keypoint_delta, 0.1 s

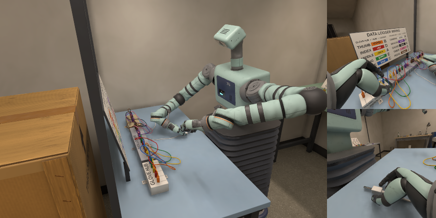R 96 698 1205, 70 64 32, 41 0 -91, 16, tips 12 19 104, 12 59 105, 5 36 62. L 83 478 841, -18 77 61, 98 21 4, 16, tips 13 -19 105, 13 -60 105, 5 -36 62. Base. Camera 1535, -2 40 92, 100 5 0

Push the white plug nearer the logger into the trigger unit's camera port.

R501505500t500499500i500501501m500500500 L500500500504501500495499500t500501500i501500500m500500500 B500500500
